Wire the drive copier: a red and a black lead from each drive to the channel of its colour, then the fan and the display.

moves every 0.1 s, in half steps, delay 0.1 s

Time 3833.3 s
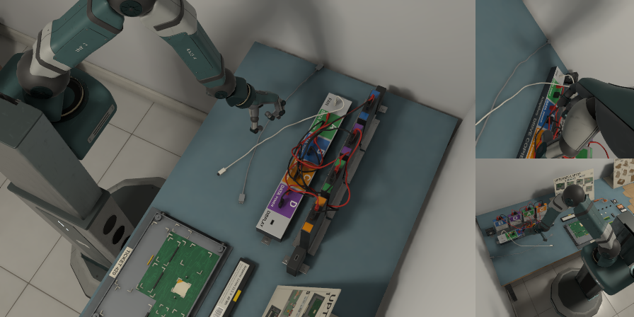C563 R494822432512590459579516559032t516515609i516579609m506543574e434687433

R423490448509528526500
R421490452508528524500
R419490456508526524500
R419488459506526525500
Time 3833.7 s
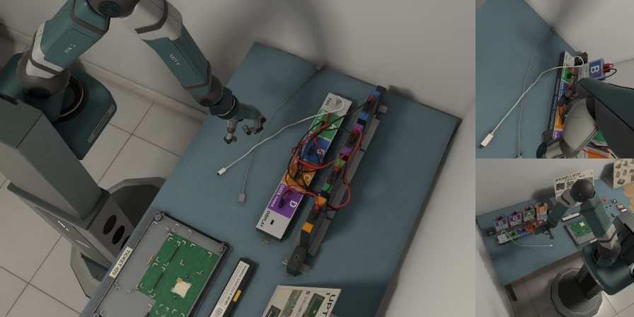C563 R476820423488593465586528544032t516515609i516579609m506543574e428681427

R436490468506522521500
R470494483
hold
R500500497
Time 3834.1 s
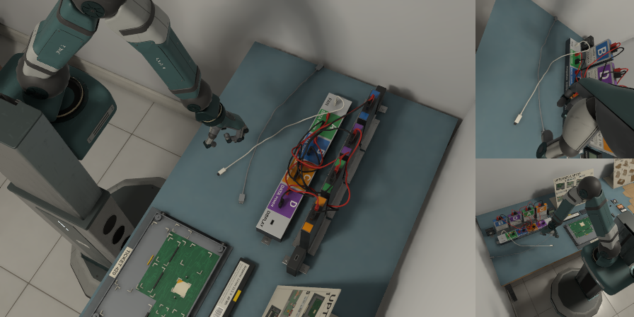C563 R467819419477592469587534536032t516515609i516579609m506543574e424678425

hold
hold
B504500496
B517500486
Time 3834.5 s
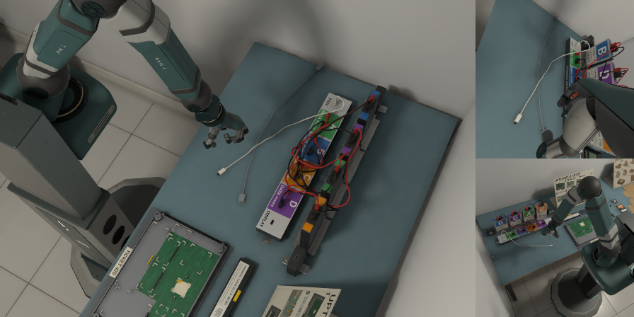C563 R467819419476592469587534536032t516515609i516579609m506543574e424678425

B532499474
B540499467
B538499469
B526499479
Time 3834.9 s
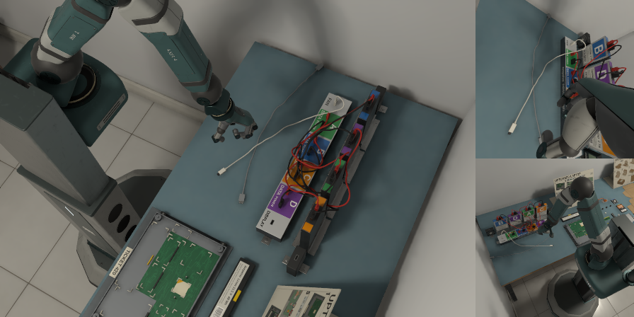C563 R475819424474592471589535528032t516515609i516579609m506543574e432678433

hold
hold
hold
R501500501
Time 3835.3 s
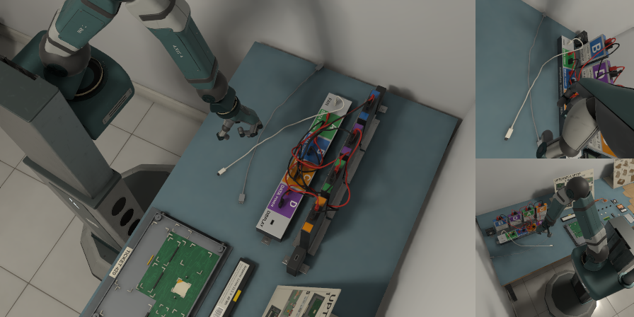C563 R475819423474592471590534527032t516515609i516579609m506543574e434678434

hold
hold
hold
R500512497498488510500t501509498i501490499
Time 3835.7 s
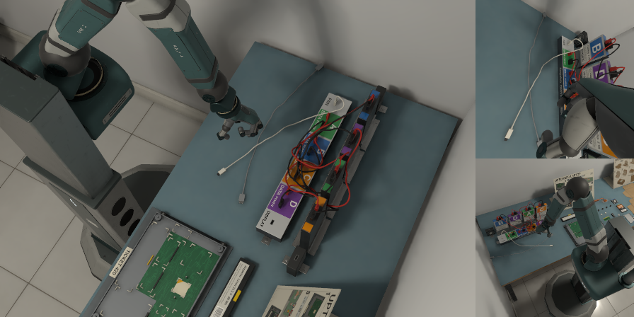C563 R476819424473592471590534527032t516515609i516579609m506543574e434678434

R501526499496478520500t501512498i501488499
R500532497498474524500
R499530496498472524500t501509499i501494499
R499528496501472524500t500502500
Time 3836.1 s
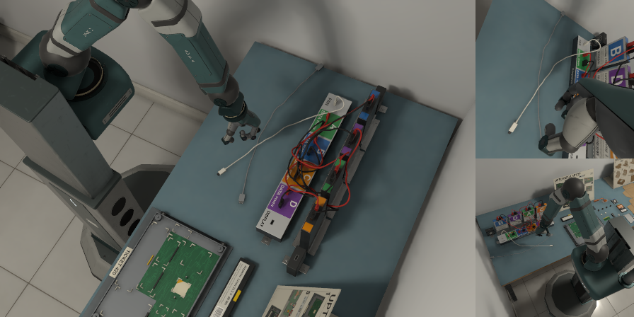C563 R476825423465587464577548542014t517526607i517568608m506543574e440683433

R500528497501472524500t500504497i502490495m500500498
R500526497502470523500t500498500i500498500m500501500
R497524497502470523500t500501500m500501500
R494524497505472523500t501505499i501496500m500500499
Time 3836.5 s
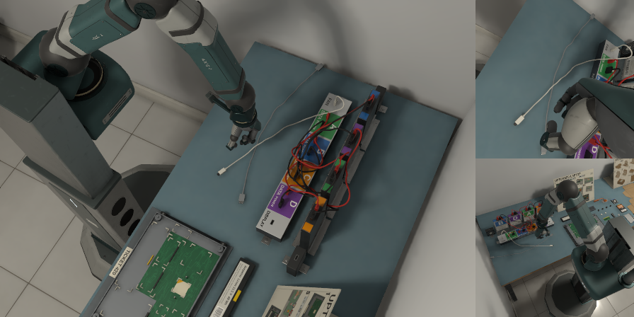C563 R475830422459580457557559557011t517528606i518564607m506544574e446690432

R496524498505472523500t502515494i503486493m500500497
R497522497506472521500t500500501i499501500m500500501
R497522497506472521500t500496502m500500502
R496520498509472522500i498510505m500500502
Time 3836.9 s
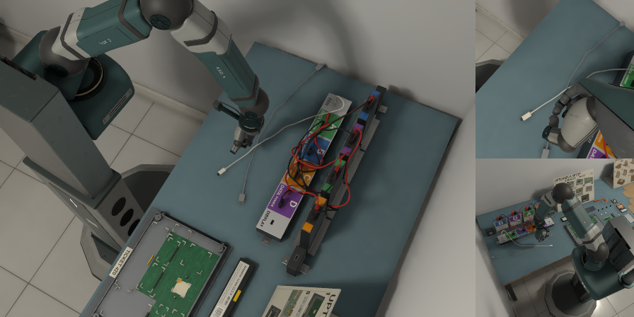C563 R474835421456575451533564569004t518533605i518561606m506544574e452698431

R494520500509472522500
R496520498511474520500
R496518498512474522500
R494516500512474522500
